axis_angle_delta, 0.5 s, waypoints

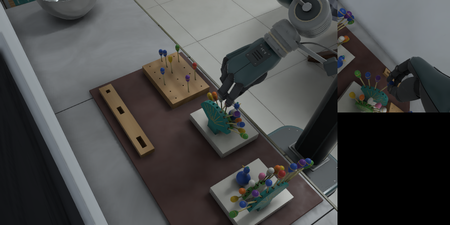R 552 -8 1067, 16 -22 -96, 99 3 16, 0, tips 16 40 124, 26 58 126, 6 52 124, -10 43 56, -22 41 51. Base. Camera 905 301 1585, -32 -52 -79, -85 53 0

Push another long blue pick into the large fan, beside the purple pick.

position: 0.0 -0.2 -0.6; rotation: -0.43 0.90 -0.04 0.3; thumb: 0.5 1.4 -0.5; index: -0.4 -1.5 -0.6; middle: 0.0 0.0 0.0; ring: 0.0 0.0 0.0; little: 0.1 -0.1 0.1
base: 0.0 0.0 0.0
